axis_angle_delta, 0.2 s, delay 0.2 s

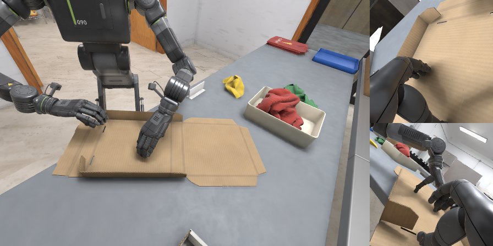R 430 19 56, 16 62 -77, 18 75 64, 57, tips 15 11 124, 21 83 125, 4 83 125, -12 84 121, -28 85 109. L 518 210 15, 3 -1 -100, -65 76 -3, 96, tips 15 9 122, 21 -106 124, 4 -106 126, -13 -107 122, -28 -103 103. Base. Camera 933 202 526, -69 21 -69, 19 98 11

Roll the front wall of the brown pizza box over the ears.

right position: -5.5 -7.1 0.7; rotation: -0.22 0.46 -0.86 0.1; gripper: 5.6; thumb: 0.0 0.0 0.0; index: 0.0 0.0 0.0; middle: 0.0 0.0 0.0; ring: 0.0 -0.1 0.0; little: 0.0 0.1 0.0
left position: -0.5 0.0 -1.9; rotation: 0.32 0.94 0.13 1.7; thumb: 0.4 -0.1 0.1; index: 0.0 -0.1 0.0; middle: -0.1 -0.1 0.1; ring: 0.0 0.0 0.0; little: 0.0 -0.2 0.0
base: 0.0 0.0 0.0
